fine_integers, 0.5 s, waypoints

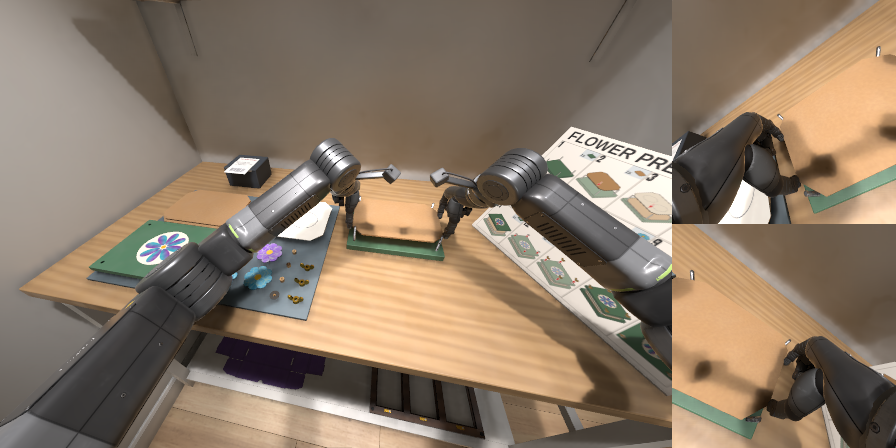R 617 -274 59, 2 6 -100, 99 -16 1, 40, tips 14 9 124, 15 84 126, 6 44 74, -10 40 66, -22 39 60. L 654 -43 59, 0 -6 -100, -99 16 -1, 39, tips 14 -10 124, 15 -84 126, 6 -43 75, -9 -41 66, -22 -39 60. Base. Head 0 30. Camera 182 -2 432, 76 0 -65, 0 -100 0
61694,-27441,5888,-23674,-20149,-808,3952,1443,936,12441,1508,8422,12582,611,4355,7415,-1022,4011,6627,-2161,3901,5954,65434,-4298,5871,20146,-23569,785,3929,1373,-960,12431,1470,-8435,12561,619,-4345,7452,-947,-4052,6617,-2161,-3921,5976,0,0,0,12,5165

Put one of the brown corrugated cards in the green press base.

61655,-27632,3553,-23628,-20149,-892,4055,2139,969,12437,1605,8554,12478,612,4361,7411,-1031,4016,6645,-2051,3883,5965,65410,-4083,3625,20044,-23600,860,4075,1869,-834,12431,1770,-8516,12562,619,-4419,7377,-947,-4054,6651,-2145,-3919,6006,7,14,-4,10,5166
